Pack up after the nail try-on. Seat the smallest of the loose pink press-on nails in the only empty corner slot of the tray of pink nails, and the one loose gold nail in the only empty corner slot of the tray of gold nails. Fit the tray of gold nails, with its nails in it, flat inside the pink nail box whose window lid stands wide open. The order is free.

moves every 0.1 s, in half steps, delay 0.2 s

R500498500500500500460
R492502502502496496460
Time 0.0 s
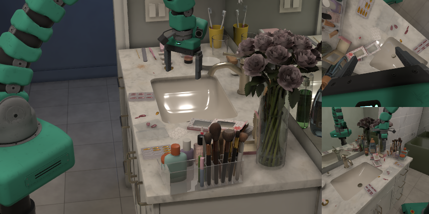C526 R515672666500600500420500560110e470574640

R482512507504488492460
R469522513507480488466
R467530519507476484500
R459536520507472482500
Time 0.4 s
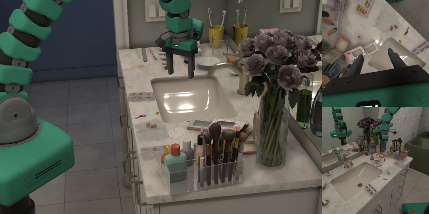C526 R513674667503600502417502555057e468574640

R457536520509468480500
R455540522507466482500
R453544524505466486500
R451546526502466490500
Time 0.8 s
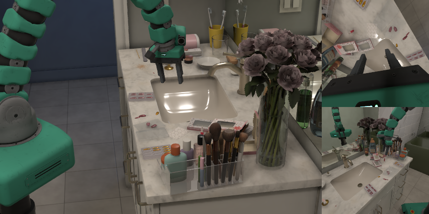C526 R505682672516598508408512537056e461574640

R451546526500466492500
R451548524498464496500
R453550524496464500500
R457552522492464504500
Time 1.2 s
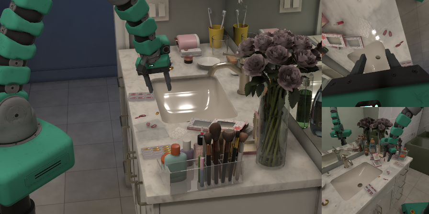C526 R494692677520597513403519513056e456577645

R457556520490466506500
R461554518488468509500
R461548518487468511500
R461542520487468513500
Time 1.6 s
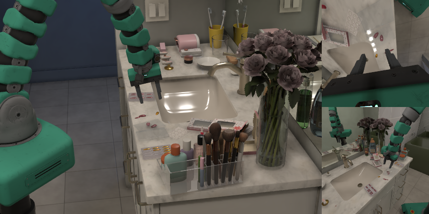C526 R486704682515598511402516487056e456585651

R461540520487470513500
R467530517487476511500
R473522515492482508500
R482514507494488506500
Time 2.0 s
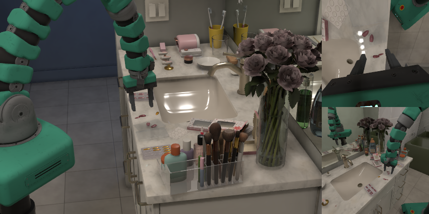C526 R478713686504600503407505464056e460593658

hold
hold
hold
hold
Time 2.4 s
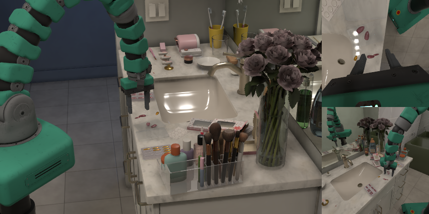C526 R475716688500600500409500458056e460597663

hold
hold
R500496498
hold
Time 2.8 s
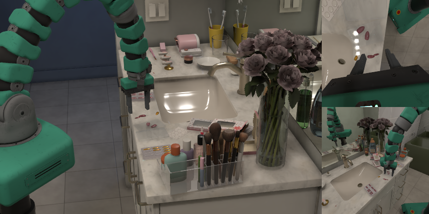C526 R475716688500600500409500458056e460596663

hold
R498496500
hold
R500502500500498500477
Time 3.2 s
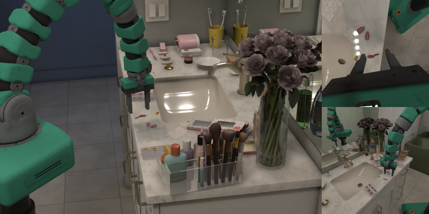C526 R475716688500600500409500458056e460596662

R502520504500496500500
R502534508500494500500
R500536508500494500500
R500528504502494500500
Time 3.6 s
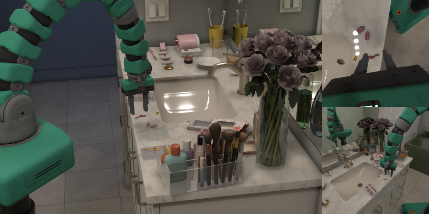C526 R475719688500600500410500456033e461598663

R500520500
R500512498
R498508500
R498506500
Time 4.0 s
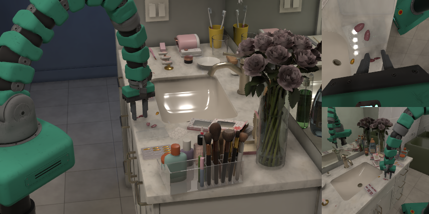C526 R475725689500600500412500453033e463603666

R500504500
hold
hold
hold
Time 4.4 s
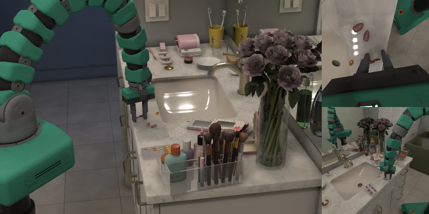C526 R475726689500600500412500453033e463605666

R500500500
R500502500
hold
hold
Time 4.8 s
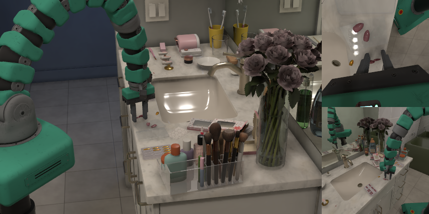C526 R475726689500600500412500453033e463605666

R498498502
R498494504
R496494506
R494496508
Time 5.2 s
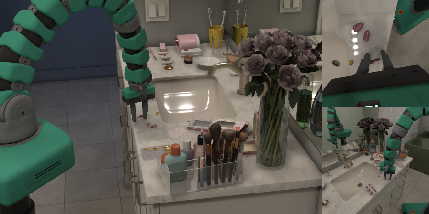C526 R475726690500600500412500453033e463605666

R494498510
R493496512
R494496510
R494498508
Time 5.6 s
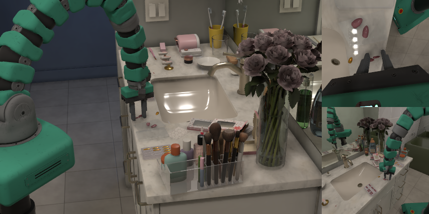C526 R474726691500600500412500453033e462605668

R494500502
R492498496
R494500494
hold
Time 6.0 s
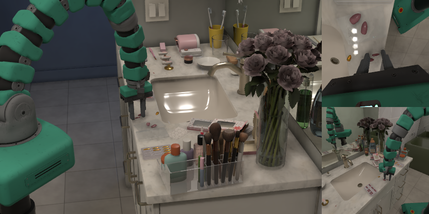C526 R473726693500600500412500453033e461605669

R500500500
hold
R500498500
hold
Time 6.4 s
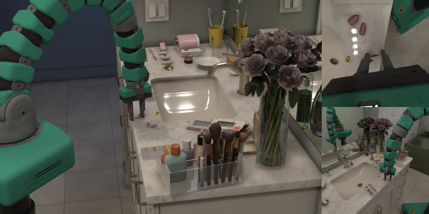C526 R472726692500600500412500453033e461605669

R500498500500500500485
hold
hold
hold
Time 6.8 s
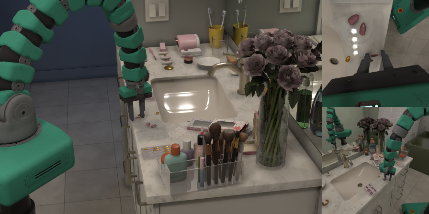C526 R472726692500600500412500453021e461605669

hold
hold
R500478504504502496500
R502460510508504492500
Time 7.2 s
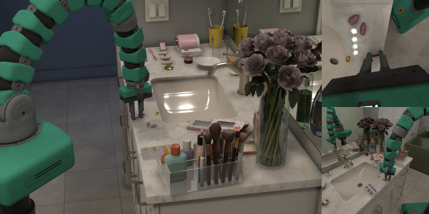C526 R473726692500600500412500453021e461605669

R503446520515508487500
R507446530521512483500
R508450548525516483500
R513460565527518485500
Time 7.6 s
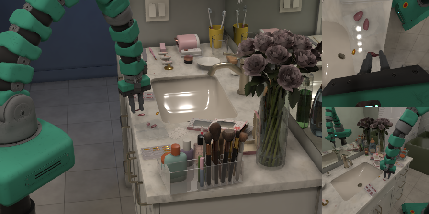C526 R473719696508599508410510457022e457599668

R518474585524518489500
R518484595520520495500
R520494601512522503500
R518502599502520510500
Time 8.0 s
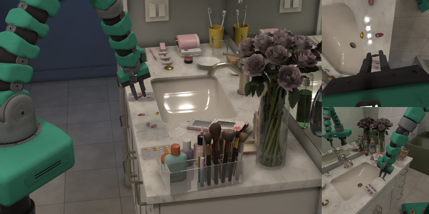C526 R476712710519596522407524472022e449594671

R518508587491518516500
R517514573485516517500
R513518563481516515500
R510522554479514515500
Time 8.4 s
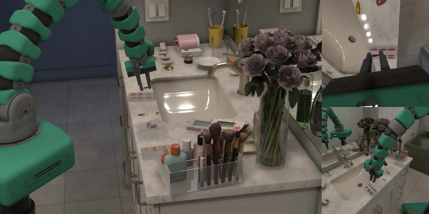C526 R481713729513598518402515486022e452600683

R504522542481510513500e505558570
R505522530485508511500e510552550
R499516516490504508500e509538530
hold
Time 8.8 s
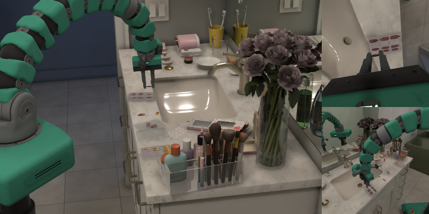C526 R483717740503600503400503493022e453612698

hold
hold
R500500500
R500510498
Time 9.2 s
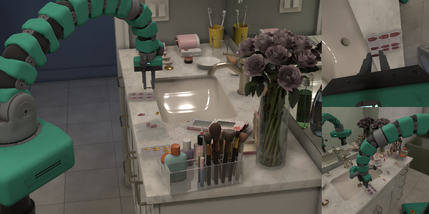C526 R483719741500600500400500495022e454616702

R500520498
R500520498500498500500
R500514500
hold
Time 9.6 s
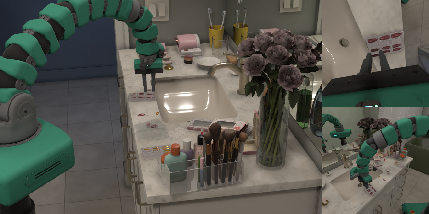C526 R483722741500600500400500494022e455618702

hold
hold
hold
R500498500500500500510
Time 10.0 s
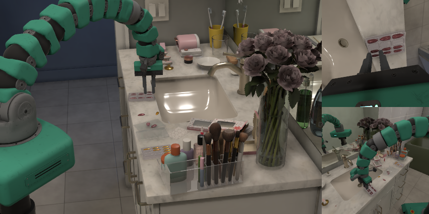C526 R483724741500600500400500494022e455620703

R498498498500500500507
hold
hold
R500496500
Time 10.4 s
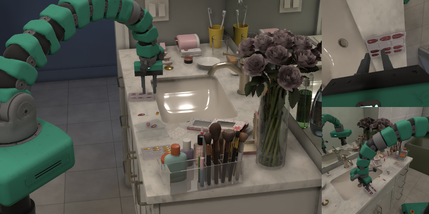C526 R483724741500600500400500494032e455620703

hold
hold
hold
hold
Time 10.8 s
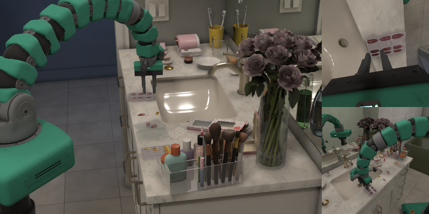C526 R483724741500600500400500494029e455620703

hold
R500480494502496498509
R503464488506488496500
R503456482508478492500
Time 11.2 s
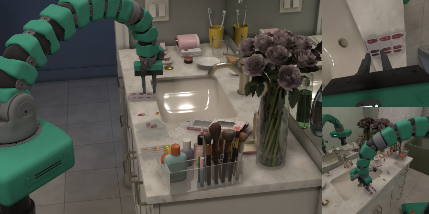C526 R483724741500600500400500493029e455620703

R501464474508472492500
R505464470510468490500
R506470460508466490500
R510476458507466488500
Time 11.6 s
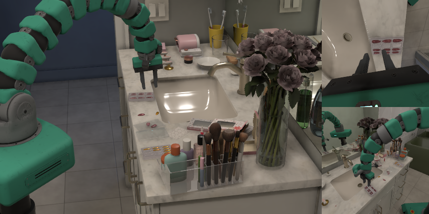C526 R484716738505600507403507477038e454611697

R508484454505466488500
R508490452500466490500
R510490452500466490500
R508498448496464494500
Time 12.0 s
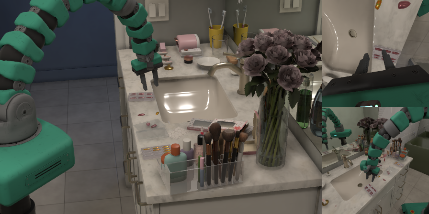C526 R486712729511598514413516454038e454602688

R510500450494464494500
R510502452490464496500
R508504450490466500500
R508508452488466501500
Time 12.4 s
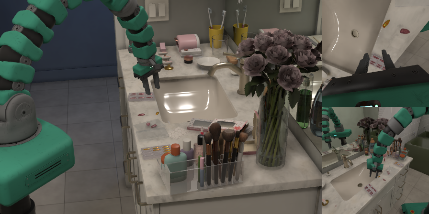C526 R488712719513598515429520433038e456599679

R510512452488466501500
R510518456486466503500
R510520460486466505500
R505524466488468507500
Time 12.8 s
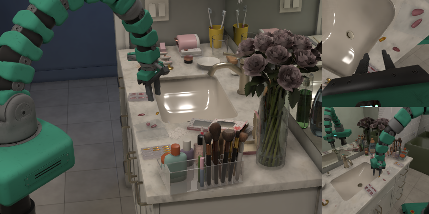C526 R489714709509599510448513416038e461600673

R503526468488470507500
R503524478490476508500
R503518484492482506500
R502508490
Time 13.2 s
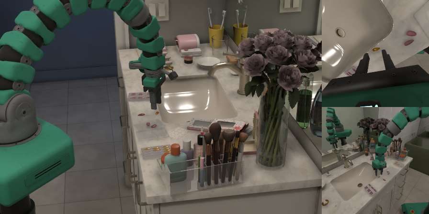C526 R491720702502600502468503405038e466604671

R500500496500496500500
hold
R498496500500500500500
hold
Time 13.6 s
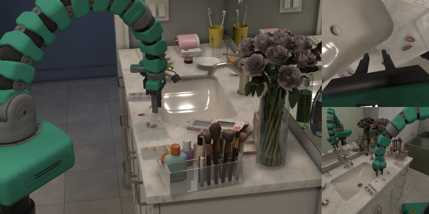C526 R491722700500600500474500403038e468607671

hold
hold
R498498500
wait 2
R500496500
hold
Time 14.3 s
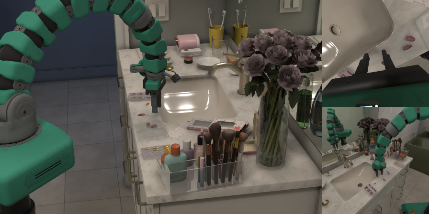C526 R491722701500600500474500403038e468607672

R493496512500502500500
R483492533500504500500
R469490559500506500500
R461494574500508500500
R461500574500506500500
R467502561500506500500
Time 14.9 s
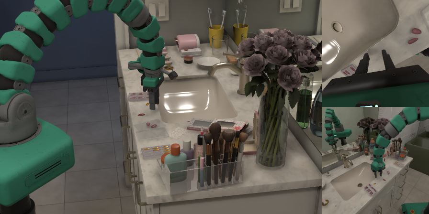C526 R488721707500600500471500404038e464607677

R478504537
R489502516
R498498504502500498500
hold
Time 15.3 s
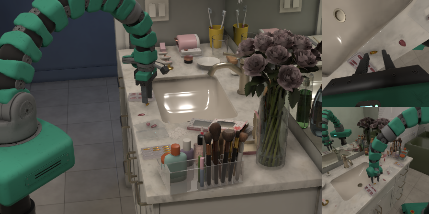C526 R481722720499600499467499406038e458610687

hold
R500512498
R500524496
R500524498
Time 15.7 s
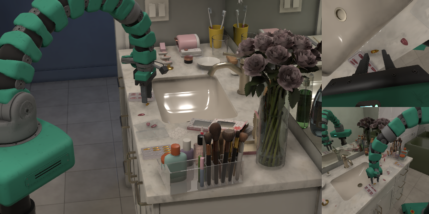C526 R481722721500600500467500406038e457610688

R500514498
hold
hold
hold
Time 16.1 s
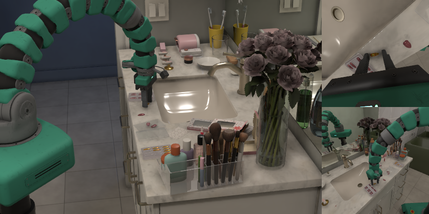C526 R481727720500600500467500406038e458614689

R500500500500500500485
hold
hold
hold
hold
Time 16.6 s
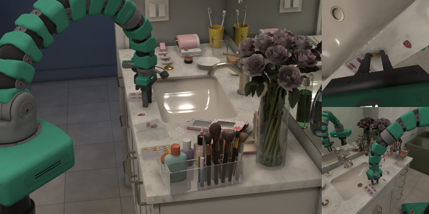C526 R482727720500600500467500406025e458614689

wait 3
R499480488504504496500
R499462476510508492500
R502446464517512489500
R504446456521518487500
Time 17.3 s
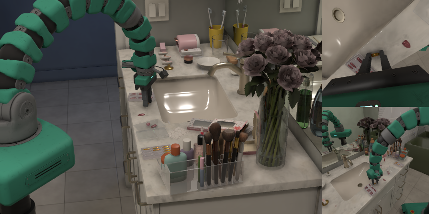C526 R481725719502600502466502406026e458612688

R504450444523522483500
R503460432525524483500
R503472420523524485500
R504480412523526487500
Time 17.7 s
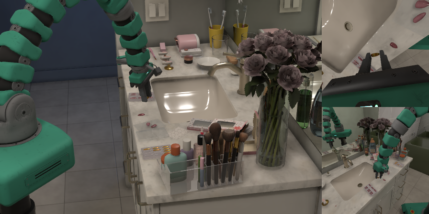C526 R482715710515598516455521413026e455599675

R504490402521528487500
R507494396517530489500
R507498390512530493500
R507500388508532498500
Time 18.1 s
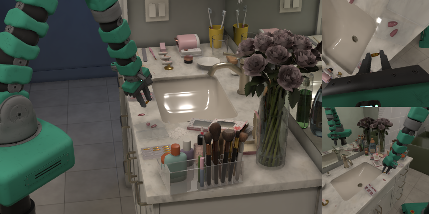C526 R482711691529592527443539428026e449593664

R507498390504532502500
R505500390498532508500
R507500392493532514500
R505500392491532518500
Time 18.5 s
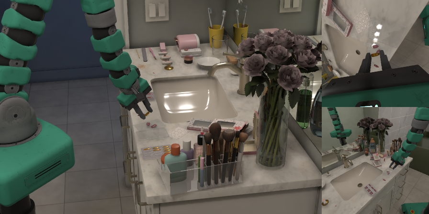C526 R483711668536590525429544444026e448592652

R504502398491530522500
R504504406489528524500
R506510412487526527500
R504514418489524528500
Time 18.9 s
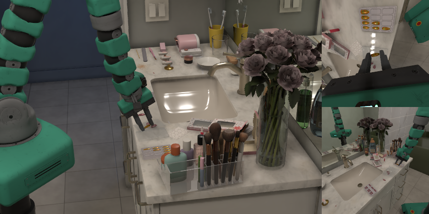C526 R484712647528595514414531460026e455589638

R507520424489524528500
R503524430491522526500
R502524446491516522500
R504518462493512516500
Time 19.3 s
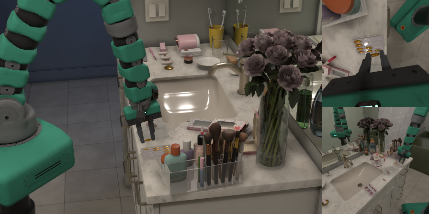C526 R484716630509599504404510475026e465590624

R501510480
hold
R498498498500500500500
hold
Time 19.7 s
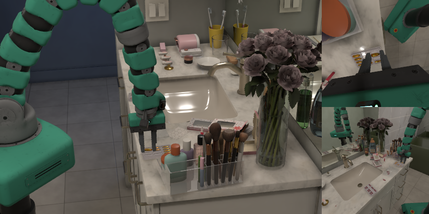C526 R485720624501600500402501482026e472594618

R500500500
R500508502500498502500
R502518502
R502520502500498500500
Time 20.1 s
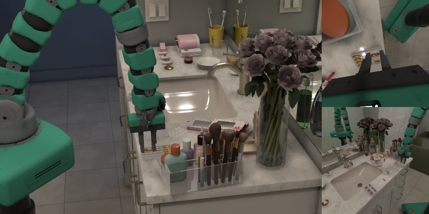C526 R485720624500600500402500482026e472594618

R502512500
R502504500
hold
hold
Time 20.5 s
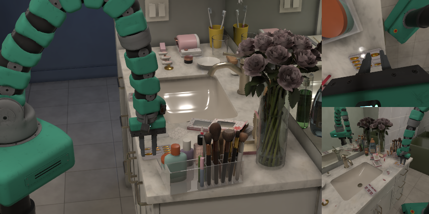C526 R485724624500600500402500480026e474598619

R500498500500500500510
R500498500500500500507
hold
hold
hold
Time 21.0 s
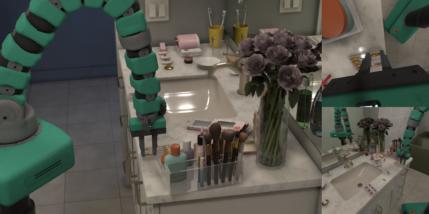C526 R485724624500600500402500480033e474598619

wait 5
R502500498
hold
hold
hold
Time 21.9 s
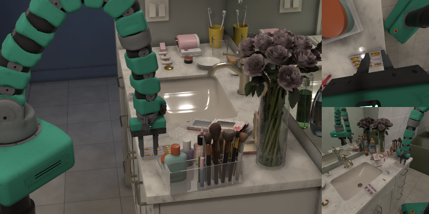C526 R485724624500600500402500480033e475598619

R500490500500506498540
R500480500500516496500
R500478500502528494500
R502484500504534492500
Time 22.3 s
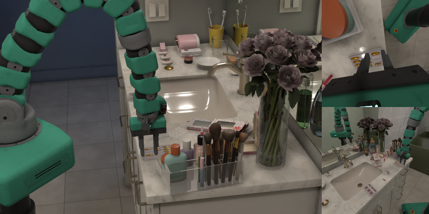C526 R486723624500600500401501483033e474598619

R504490502504538492500
R504490504504540492500
R504490504504540494500
R506490506504538492500
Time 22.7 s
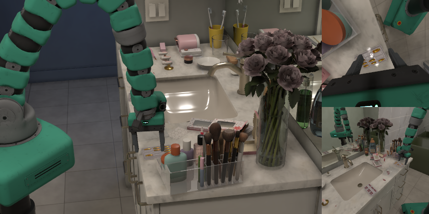C526 R486720625506600502401506509073e471594619

R510492506506538492500
R510494506506538492500
R510494506506538492500
R508494508508538492500
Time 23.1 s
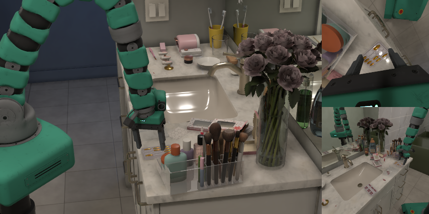C526 R488718626512599503408510537073e469593621

R508494506508538492500
R510496506508538492500
R508498508510538492500
R508498506510538494500
